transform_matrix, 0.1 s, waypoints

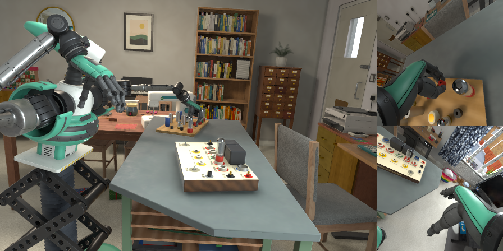R 341 -327 290, 1 0 -100, 100 0 1, 96, tips 15 -12 123, 21 106 124, 4 106 125, -13 107 122, -28 104 102. L 500 537 61, 0 -1 -100, -91 -42 0, 9, tips 15 -35 124, 23 -58 125, 6 -60 125, -10 -40 59, -21 -40 54. Base. Camera 684 -1038 433, -13 96 -24, 99 15 5
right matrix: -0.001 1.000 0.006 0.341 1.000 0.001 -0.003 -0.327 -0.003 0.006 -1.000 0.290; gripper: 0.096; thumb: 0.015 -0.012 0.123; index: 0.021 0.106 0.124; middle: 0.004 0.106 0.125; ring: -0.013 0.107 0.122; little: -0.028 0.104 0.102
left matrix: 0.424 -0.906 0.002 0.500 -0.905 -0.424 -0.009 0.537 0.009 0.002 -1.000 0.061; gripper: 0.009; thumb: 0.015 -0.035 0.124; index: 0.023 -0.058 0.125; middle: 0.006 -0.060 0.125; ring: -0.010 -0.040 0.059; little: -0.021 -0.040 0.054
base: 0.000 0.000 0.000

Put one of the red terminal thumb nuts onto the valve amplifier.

right matrix: 0.000 1.000 -0.001 0.341 1.000 0.000 0.000 -0.327 0.000 -0.001 -1.000 0.290
left matrix: 0.420 -0.908 0.002 0.515 -0.908 -0.420 -0.009 0.507 0.009 0.002 -1.000 0.120; gripper: 0.000; thumb: 0.018 -0.054 0.117; index: 0.022 -0.049 0.122; middle: 0.006 -0.052 0.122; ring: -0.010 -0.041 0.057; little: -0.021 -0.040 0.052
